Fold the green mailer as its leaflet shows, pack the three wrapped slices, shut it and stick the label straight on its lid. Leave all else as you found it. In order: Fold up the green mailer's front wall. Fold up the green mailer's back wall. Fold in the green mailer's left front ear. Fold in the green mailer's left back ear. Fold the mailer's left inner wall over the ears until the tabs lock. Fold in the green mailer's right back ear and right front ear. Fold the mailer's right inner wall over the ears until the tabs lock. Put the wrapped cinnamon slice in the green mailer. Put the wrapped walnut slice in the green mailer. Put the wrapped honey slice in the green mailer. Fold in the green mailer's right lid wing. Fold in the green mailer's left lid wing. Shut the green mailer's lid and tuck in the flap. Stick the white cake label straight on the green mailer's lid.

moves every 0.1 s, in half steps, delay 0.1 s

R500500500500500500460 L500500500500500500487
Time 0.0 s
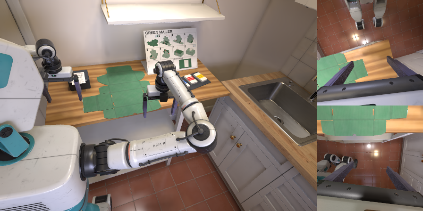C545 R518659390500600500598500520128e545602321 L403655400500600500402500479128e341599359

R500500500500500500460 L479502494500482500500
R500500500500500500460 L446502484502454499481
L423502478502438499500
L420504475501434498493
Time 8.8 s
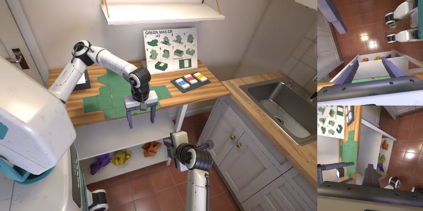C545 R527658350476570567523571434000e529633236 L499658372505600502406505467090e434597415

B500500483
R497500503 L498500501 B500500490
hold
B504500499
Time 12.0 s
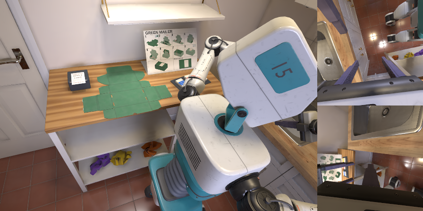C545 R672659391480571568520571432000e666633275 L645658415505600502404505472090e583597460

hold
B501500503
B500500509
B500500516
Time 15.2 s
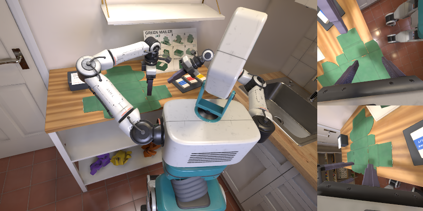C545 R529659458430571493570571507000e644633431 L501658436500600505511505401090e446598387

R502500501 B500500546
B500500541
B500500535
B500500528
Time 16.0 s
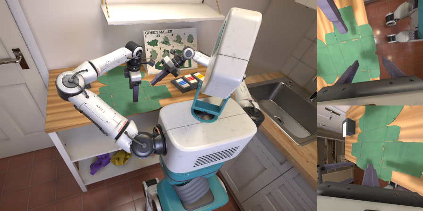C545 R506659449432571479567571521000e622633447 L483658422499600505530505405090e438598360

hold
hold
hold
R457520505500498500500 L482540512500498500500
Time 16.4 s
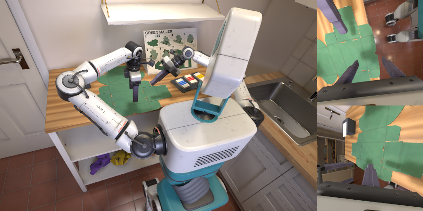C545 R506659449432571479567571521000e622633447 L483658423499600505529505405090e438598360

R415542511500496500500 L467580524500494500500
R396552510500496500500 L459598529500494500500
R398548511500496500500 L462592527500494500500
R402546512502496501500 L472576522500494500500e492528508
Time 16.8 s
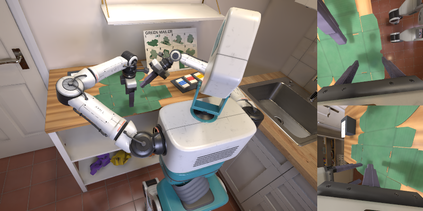C545 R488667451433571476567571522000e607636447 L476675427498600505533505406090e435604362

R402548512502498501500 L479560515e496520507
R413548510502498501500 L492542506e497514503
R430546509 L498528501
R455544507 L500514500
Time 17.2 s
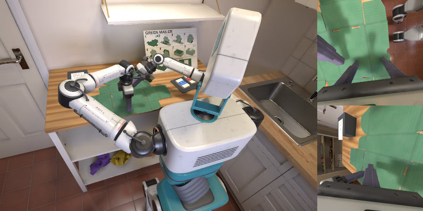C545 R469678453434571474567570525000e583639441 L473687430498600504535505406090e434609364

R476542506
R488536505
R496528501
R499516502
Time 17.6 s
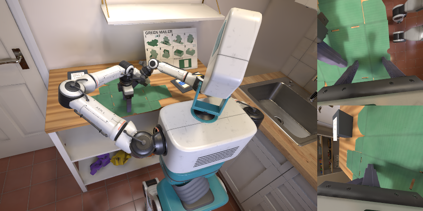C545 R464686454434571475566571525000e575642436 L473687430498600504535504406090e434610364

hold
hold
R499512502 L506498483
R499514502 L513492464
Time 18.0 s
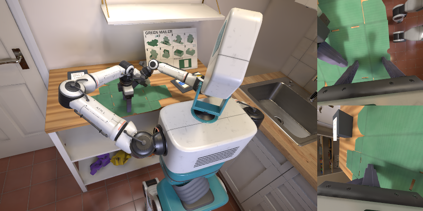C545 R464686454433570475566571525000e575643436 L473687430498600504535505406089e434610364

L516492453
L516498455504500501500
L508510475517500506500
L501518498527500509500
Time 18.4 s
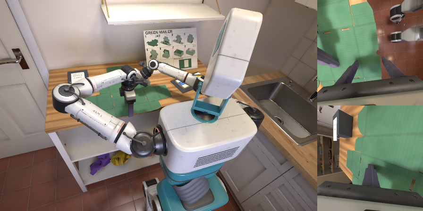C545 R464686454433570475566571525000e575643436 L476686420497600508535509407090e432610358

L494512515519500505500
L490504524508500502500
L493492521504500501500
L495480511506500502500e503486495
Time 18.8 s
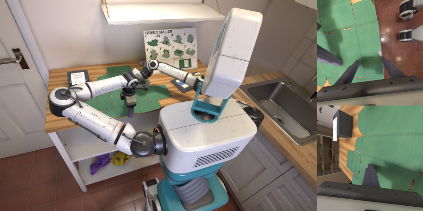C545 R464686454433570475566571525000e575643436 L475688423493598520534521408091e430611355

L495468511510500503500
L495464513509500504500
L493462521
L491462527
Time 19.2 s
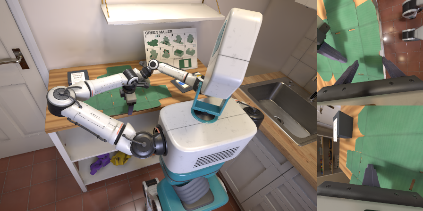C545 R464686454433570476565571525000e575643436 L475682424490597524533526409091e430609353

L488468532497498497500
L487474534489498495464
L485478535484500492500
L483480535485502488460
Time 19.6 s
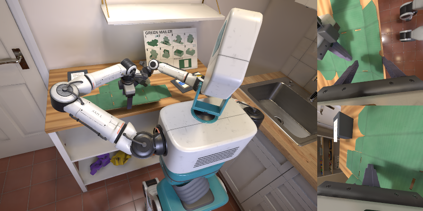C545 R463686455433570476565572525000e575643436 L473675429494598517535518408091e432606356

L477484525494502482460
L472490511502502478460
L466498512506502479466
L463510522506502483500
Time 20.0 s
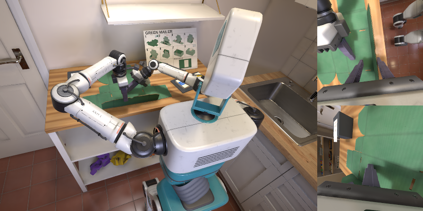C545 R463686454433570476565572525000e576643436 L469672433509599512535508407043e432608357

L464518528505500489500
L464520534503500495500
L470524536
L482526528502500501494
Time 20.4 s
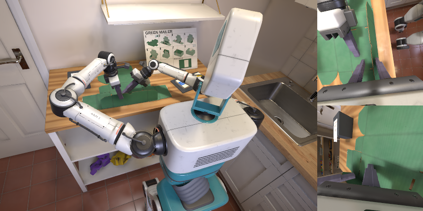C545 R463686454433570476565572525000e575643436 L462675438517598514535508407041e430613356

L502510499504500501500e498494491
L522494471506500502495e490490466
L530496456513500505500
R506508500499498498536 L530508454521500507500
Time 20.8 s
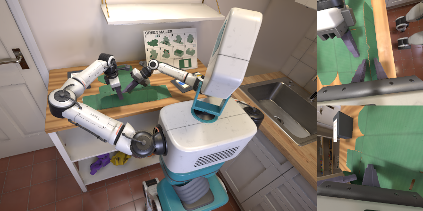C545 R463686454433570476565571525000e575643436 L464676436515597518535511407030e429613354

R523476514501496498500 L529514452523500508500
R545440532504494499540e532464521 L526512455521502507470
R561420545511488507540e546462529 L519506474514502504500
R568426549515480512540e551470526 L507502489504500501500
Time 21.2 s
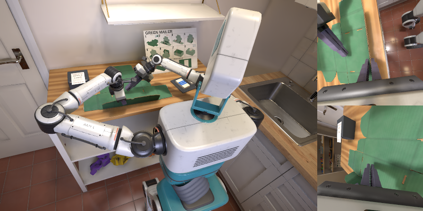C545 R470678459433570475564571529015e579640439 L470678426509594534533529410003e425616340

R572436550519472515540 L501504498
R576438549525468517540
R579450547526468519527
R581464548526468519526 L502502499
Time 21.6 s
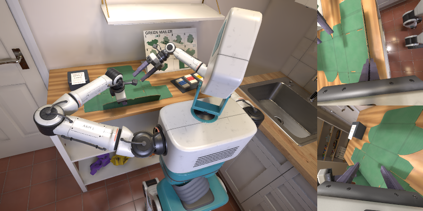C545 R487663470430566472546571552091e590635444 L470678426509593535533530411003e425617338

R585490547526470521500 L518500494498496499500
R590512544526470521500 L535496491498492499500
R592528543526468521500 L544492491498490499500
R585530539526470521500 L539490492501490498500
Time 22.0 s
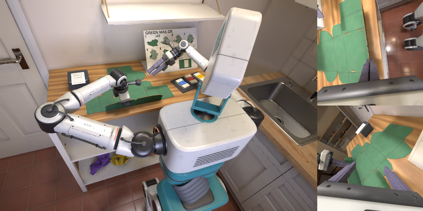C545 R506662481427560468520564574110e602637446 L475678424507594534538529412003e425615340

R552522522515482514500 L524494494
R517508506
hold
R498500499501500498500
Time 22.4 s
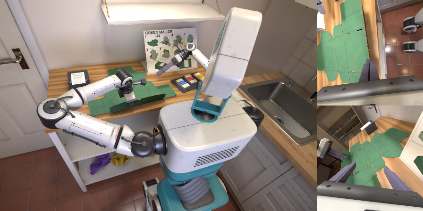C545 R515666485425557465506558581110e606641447 L480677423507594535541529414003e426613343

R500504500 L500496500501500498500
R498518499e504500501 L496470499505500489500
R494534498 L492446498509500482500
R494540498 L495458497506500485500
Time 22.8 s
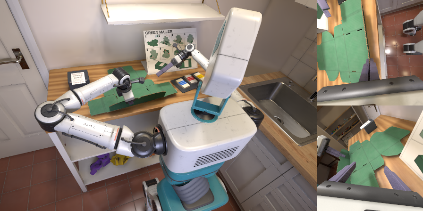C545 R515669485426557465506558581110e606641447 L479672423512592537542529414003e426614340

R489542495
R461528482499500502500
R430510467498500506500
R417504462496500507500
